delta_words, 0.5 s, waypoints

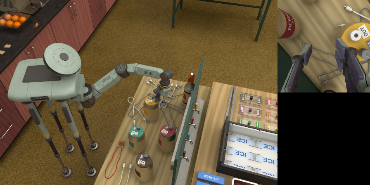R 94 1568 1293, -19 96 -20, -54 7 84, 50. Base. Camera 1822, -3 75 67, 100 4 0

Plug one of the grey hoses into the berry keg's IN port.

R right 29 down 1 near 17 tipaway 2 ccw 36 B500500500
